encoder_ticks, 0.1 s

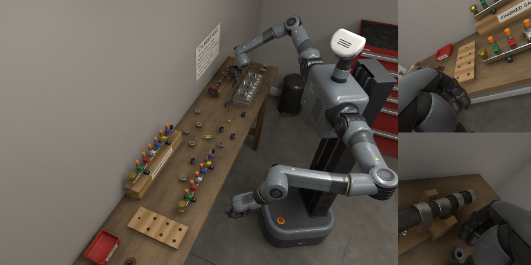R joints -3 112 -32 95 -110 62 -69, 363 -623 25, 0 1 -100, -11 -99 -1, 36, tips 17 21 123, 26 73 124, 6 73 125, -13 40 67. L joints 4 93 -5 108 81 -52 19, 560 464 161, 0 0 -100, -100 7 0, 41, tips 17 -18 124, 26 -75 124, 6 -76 125, -13 -40 67. Torso joints 664. Base. Camera 770 1046 1194, -6 -71 -71, -100 9 0
2014,3319,1682,3134,796,2749,1260,36,17,21,123,26,73,124,6,73,125,-13,40,67,2089,3102,1986,3276,2966,1457,2266,41,17,-18,124,26,-75,124,6,-76,125,-13,-40,67,664,0,0,2048

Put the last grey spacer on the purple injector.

2016,3296,1685,3130,772,2758,1269,28,17,25,123,26,69,124,6,68,125,-13,40,67,2087,3103,1987,3275,2966,1458,2265,41,17,-18,124,26,-75,124,6,-76,124,-13,-40,66,664,0,0,2048
